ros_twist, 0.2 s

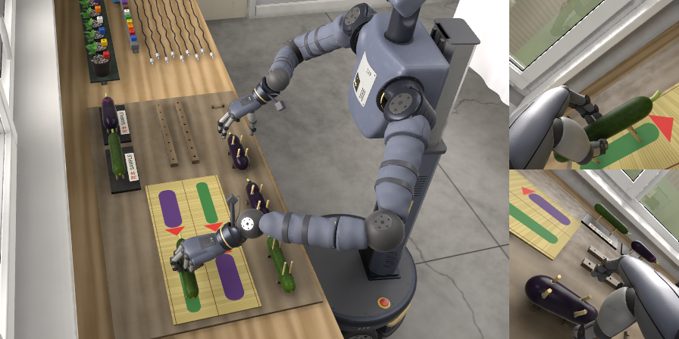R 462 -100 862, 11 2 -99, 98 15 11, 80, tips 15 -1 124, 24 94 125, 7 94 125, -10 40 66, -21 39 59. L 644 405 849, 31 0 -95, -94 -14 -30, 28, tips 15 -23 124, 24 -66 126, 7 -66 125, -10 -43 56, -22 -42 51. Base. Camera 653 1295 2042, -13 -71 -69, -99 12 6

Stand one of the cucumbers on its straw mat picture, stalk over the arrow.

right_twist: {linear: {x: -0.003, y: 0.005, z: -0.048}, angular: {x: -0.14, y: 0.00, z: -0.02}}
right_gripper: {position: 0.072}
right_thumb: {thumb_x: 0.000, thumb_y: 0.025, thumb_z: 0.000}
right_index: {index_x: -0.005, index_y: -0.023, index_z: 0.000}
right_middle: {middle_x: 0.000, middle_y: -0.023, middle_z: 0.000}
right_ring: {ring_x: 0.000, ring_y: 0.000, ring_z: 0.000}
right_little: {little_x: 0.000, little_y: 0.000, little_z: 0.000}
left_twist: {linear: {x: 0.001, y: 0.000, z: -0.006}, angular: {x: 0.00, y: 0.00, z: 0.00}}
left_gripper: {position: 0.013}
left_thumb: {thumb_x: -0.003, thumb_y: 0.043, thumb_z: 0.011}
left_index: {index_x: 0.004, index_y: -0.023, index_z: 0.005}
left_middle: {middle_x: 0.000, middle_y: -0.020, middle_z: 0.007}
left_ring: {ring_x: 0.000, ring_y: 0.000, ring_z: 0.000}
left_little: {little_x: 0.000, little_y: 0.000, little_z: 0.000}
cmd_vel: {linear: {x: 0.000, y: 0.000}, angular: {z: 0.00}}
